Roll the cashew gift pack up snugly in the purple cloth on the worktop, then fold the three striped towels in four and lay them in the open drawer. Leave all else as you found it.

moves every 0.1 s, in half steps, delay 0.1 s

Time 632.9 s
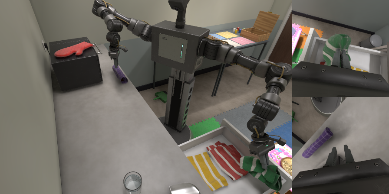C539 R450659546500600500494500400024e424569597 L647693360524580446409498458006e672613438

hold
hold
hold
hold
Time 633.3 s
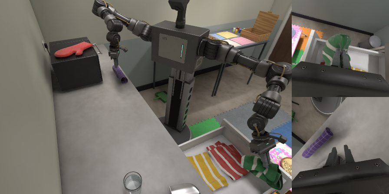C539 R451659546500600500494500400024e424569597 L647690360524579444409498458006e672613439

hold
hold
hold
L493490504500504500500
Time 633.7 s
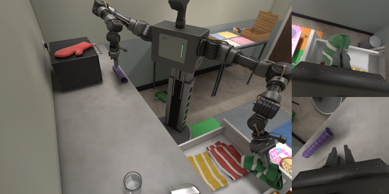C539 R451659546500600500494500400024e424569597 L647690360524579444409498458006e672613439

L488482508500506500500
L481470512500510500500
L477460516502514499500
L468448520504518498500
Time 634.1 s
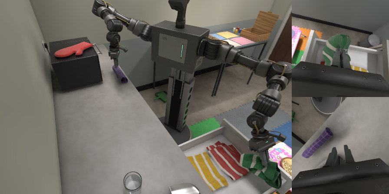C539 R451659546500600500494500400024e424569597 L646688361523579444408498461006e674612440

L461442526504520500500
L457438526504522500500
L460436527504522500500
L460438527504522500500
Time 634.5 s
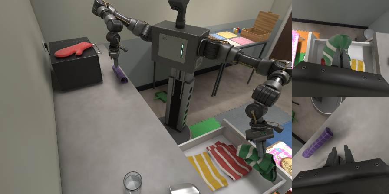C539 R451659546500600500494500400024e424569597 L638676366515581443403499474006e676610442

L457440526504522500500
L449448527506524499500e491480495
L441456529508526498500e483472488
L435464532512528496500e477462485
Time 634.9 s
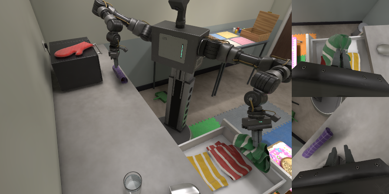C539 R451659546500600500494500400024e424569597 L629664372506582444401500490006e676607442

L432470534513528496500e473458482
L432472534513528496500e471454483
L432476534513526496500e469454482
L430476535514526497500e464454482
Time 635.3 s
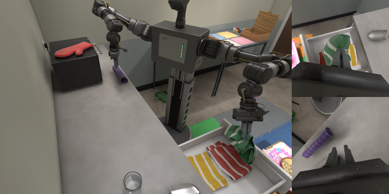C539 R450659546500600500494500400024e424569597 L616658378498587450400503509006e670599438

L430474535514528497500e463450485
L429474533513528498500e462440490
L432474534512528496500
L433474535513528496500
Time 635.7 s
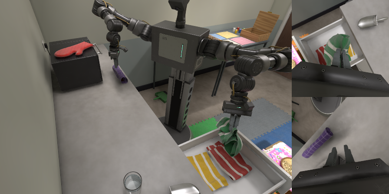C539 R451659546500600500494500400024e424569597 L602653385491591459404504528006e663589435

L430472535514528497500
L430474535514526497500e452450493
L430474535513528498500e449446496
L433472535512528496500e449452496
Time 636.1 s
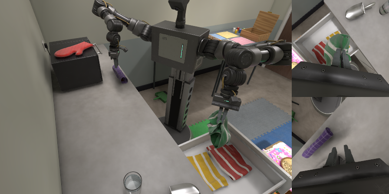C539 R451659546500600500494500400024e424569597 L588648392487594469411503545006e654580433

L434474537512528496500e447464493
L434480543512528496500e450470493
L438486546512530496500e453474494
L441490552510530497500e455478495
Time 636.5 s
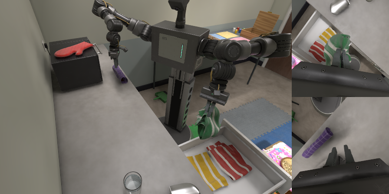C539 R450659546500600500494500400024e424569597 L576643398485596478420501560005e643571432

L442492553508530498500e454480496
L441492556508530498500
L440492554509530496500
L440492554509530496500
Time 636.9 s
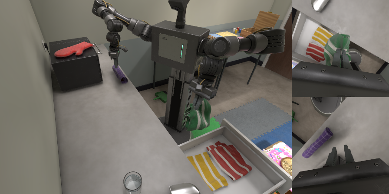C539 R451659546500600500494500400024e424569597 L563641410484598489436498576005e634567431

L440492554510530497500
L442492553508530498500
L442492553508530498500
L442494555507530496500e439480508
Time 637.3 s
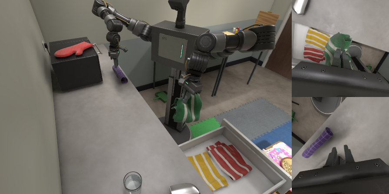C539 R450659546500600500494500400024e424569597 L551639421485599498453495588005e622564431

L444492554507528496500
L450492547507524496500
L457494539508522498500
L469496528506518499500
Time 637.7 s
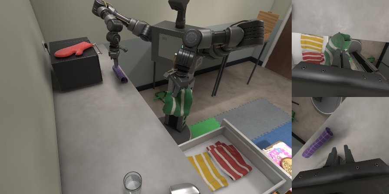C539 R450659546500600500494500400024e424569597 L540638431488599505470491595005e610561432

L480496519504512498500
L490498512502506499500
hold
hold
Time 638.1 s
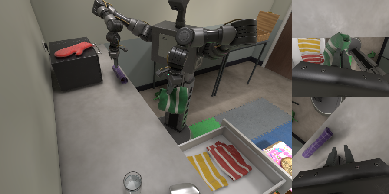C539 R450659546500600500494500400024e424569597 L535637436490599509479489597005e605560433

hold
hold
hold
L502500499
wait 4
B500500493
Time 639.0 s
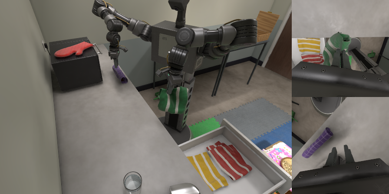C539 R450659546500600500494500400024e424569597 L535638436489599509479489597005e605560433

B500500480
R499500503 B500500464
L496498504 B500500450
B500500440
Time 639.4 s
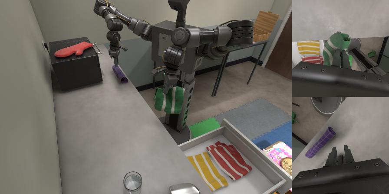C539 R450659552500600500489500401024e426569605 L528638437490599510484488598005e598560431

R498500505 L496498504 B500500432
B500500429
L500500500500502500500 B500500431
L502500499 B500500434
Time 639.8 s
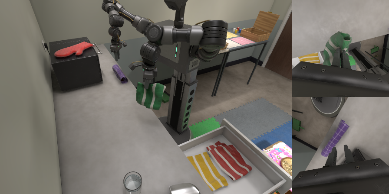C539 R449659577500600500469500405024e437569634 L502638449492599512504489599005e570560429

B500500440
B500500450
L502498499 B500500464
R501500497 B500500478
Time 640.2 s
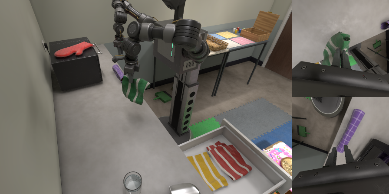C539 R453659600500600500452500412024e451569657 L482638464495599513523489597005e544560431

L504500496
R501498493
hold
hold
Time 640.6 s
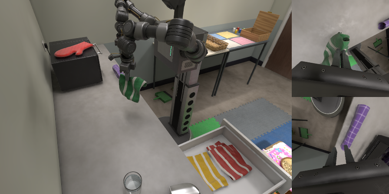C539 R455659604500600500449500414024e455569661 L479637467495599513527489596005e540560432

hold
hold
hold
hold
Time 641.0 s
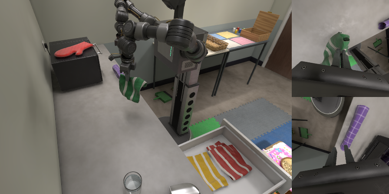C539 R455659603500600500449500414024e455569661 L479637467495599513526489596005e540560432

R502498490496502497497
R503496479493506495500
R504494467489510492500
R503494456486512489500
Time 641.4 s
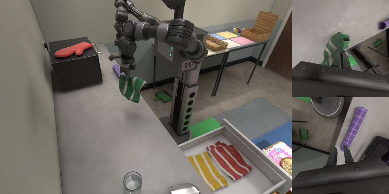C539 R455659601502600498448499415021e455569661 L479638467495599513526489596005e540560432

R504492445482516486500
R506490435479518484500
R507488428476520483500
R507488428475520481500e491516500
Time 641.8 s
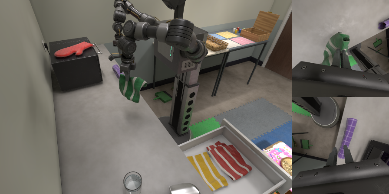C539 R456657591509599486439495421021e453572660 L479638467495599513526489596005e540560432

R505488428475520481500
R505486428476520483500
R504486427476520483500
R505486428476520483500
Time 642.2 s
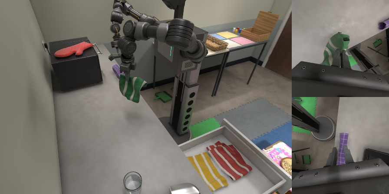C539 R457655577518593468428491432021e451575660 L479637467495599513526489596005e540560432

R504486427475520481500
R507488428475518481500e486526494
R508490425473516482500e483528488
R509492424473514482500e480534487
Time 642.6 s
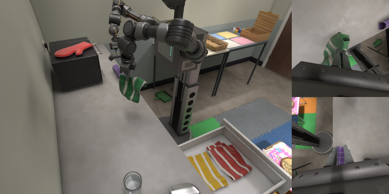C539 R458652562524584451418491444021e448580658 L479638467495599513526489596005e540560432

R508494422472512480500e477544485
R508496422471512481500e478546482
R508496422471512481500e478544478
R509496424472510480500
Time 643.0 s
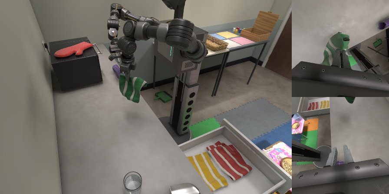C539 R460651546529569434412492453021e443588654 L479638467495599513526489596005e540560432

R510494421472510480500
R510494421471512481500
R508494422471512481500
R508496422471510481500
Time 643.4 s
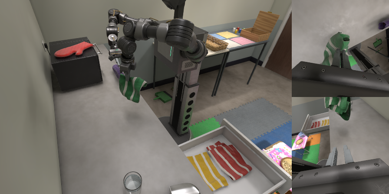C539 R461650531532552421408496461021e439597648 L479638467495599513526489596005e540560432

R511498423474506484500e481552447
R514500424477504489500e483548439
R518500424479502493500
R519500426481502494500
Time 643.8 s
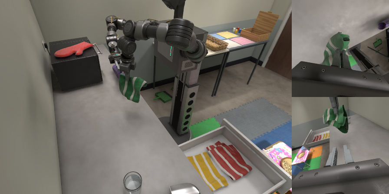C539 R463649515533533411406500465021e435608637 L479637467495599513526489596005e540560432

R516500434484500495500
R514498446487500495500
R509500460489500496500
R506500472492500497500
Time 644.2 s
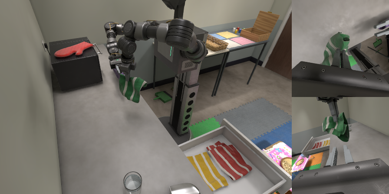C539 R467649502534522408406500466021e433617626 L479638467495599513526489596005e540560432

R504500485495500498500
hold
hold
hold
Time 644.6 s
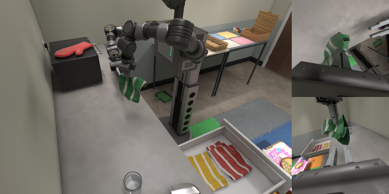C539 R467649498534517408406500466021e433621623 L479638467495599513526489596005e540560432

hold
hold
R501500502
hold
R501500502
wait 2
R504500500500502504537
R510500497498502510500
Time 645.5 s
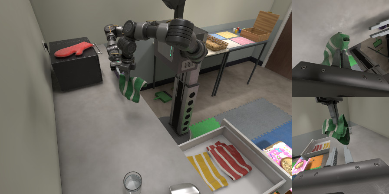C539 R467650498534517407406500466021e433621623 L479638467495599513526489596005e540560432

R516498497497502517500e498490492
R521498497495504522500e498486487
R527496496495506527500e498490487
R530496494495506531500e498492483
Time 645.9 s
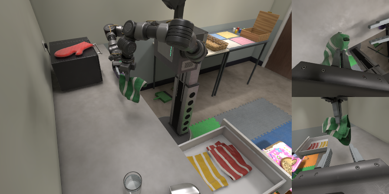C539 R471649498529519406406488468058e433619621 L479638467495599513526489596005e540560432

R533496495494506534500
R533496495494506534500
R533496495494506534500
R532496493494506534500
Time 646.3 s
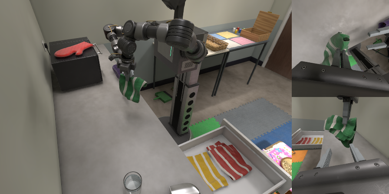C539 R477648496520521404410465473058e433618618 L479638467495599513526489596005e540560432

R533496495493506535500
R535496494493506535500
R533496495494506534500e505518464
R532494493494506534500e506520462
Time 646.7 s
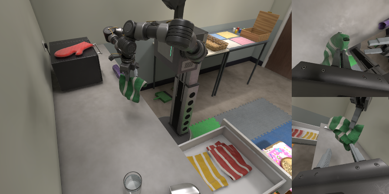C539 R484648495511521403420443479058e433621612 L479638467495599513526489596005e540560432

R530496492494506534500e508532462
R529498490494506534500e511546463
R528496489494506534500e515556463
R527496487493506535500e522570463
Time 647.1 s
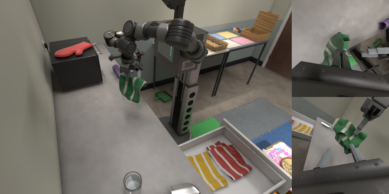C539 R489647494502519402435426484058e435627604 L479638467495599513526489596005e540560432

R526498485493506535500e531592467
R525498483493506535500e541610471
R526498485493506535500e556624473
R524496486493506535500e572634474
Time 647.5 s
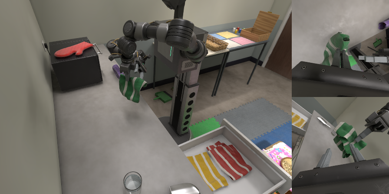C539 R494647491496515401452413489058e440643597 L479638467495599513526489596005e540560432

R522496487493506535500e589638476
R524498486494506537500e604638476
R524498486494508537500e615626475
R523496484493508535500e615606475
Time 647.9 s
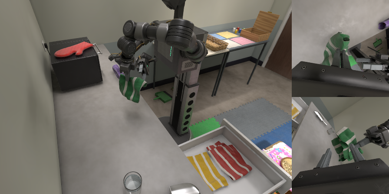C539 R500646488488508401476403495058e456669592 L479638467495599513526489596005e540560432

R522496480493508535500
R518498478494506532500
R509498469497504521500
R500498464498502510500
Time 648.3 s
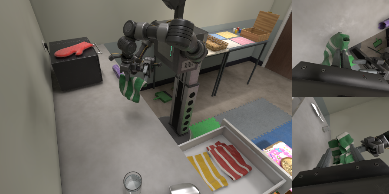C539 R504646484483501401498400499058e475685587 L479637467495599513526489596005e540560432

R496498469
R496500478
R498500487
hold
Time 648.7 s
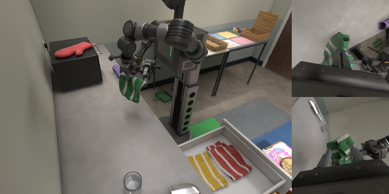C539 R503646478482500402500400500058e475683583 L479638467495599513526489596005e540560432

hold
hold
hold
R500500496
R500500491
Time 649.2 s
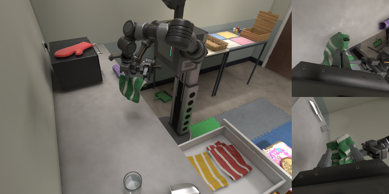C539 R503646477482500402500400500058e475683583 L479638467495599513526489596005e540560432

R499500485
R499500480
R498500474
R498500470
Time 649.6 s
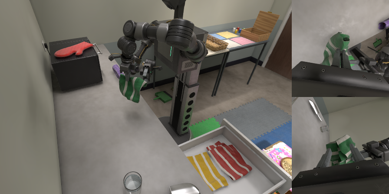C539 R503646475482500402500400500058e474682581 L479638467495599513526489596005e540560432

R499498467
R498498470
R498500474
R498500479e495486485
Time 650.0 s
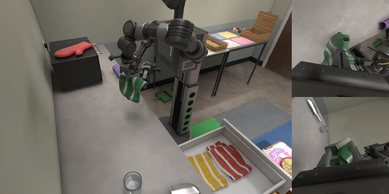C539 R502646468482500402500400500058e474679577 L479638467495599513526489596005e540560432

R500500482
R500500487
hold
hold
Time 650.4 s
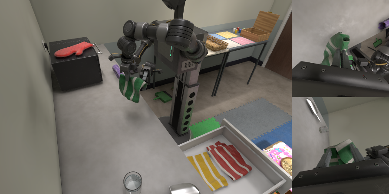C539 R502646464482500402500400500058e473677575 L479638467495599513526489596005e540560432

hold
hold
R500500500500500500492
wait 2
R500498500500500500492
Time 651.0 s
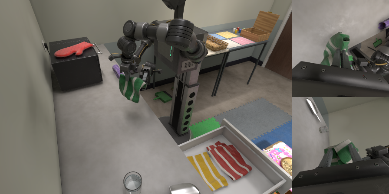C539 R502646464482500402500400500050e473677575 L479638467495599513526489596005e540560432

hold
R500500500500500500492
hold
R501500502500500500492
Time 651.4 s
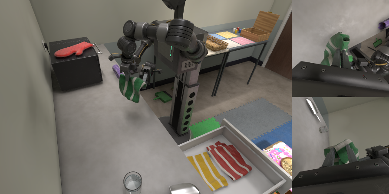C539 R502645464482500402500400500034e473677574 L479638467495599513526489596005e540560432

hold
R500500500500500500492
R500500500
R500500500500500500492
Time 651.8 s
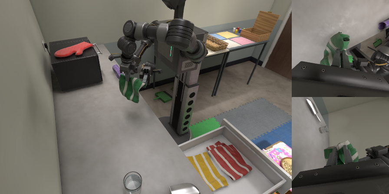C539 R502646464482500402500400500018e473677574 L479638467495599513526489596005e540560432

hold
R500500500500500500496
hold
R501500502500500500497
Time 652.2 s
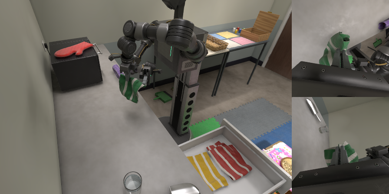C539 R502646464482500402500400500003e473677574 L479638467495599513526489596005e540560432

hold
hold
R500500500
hold
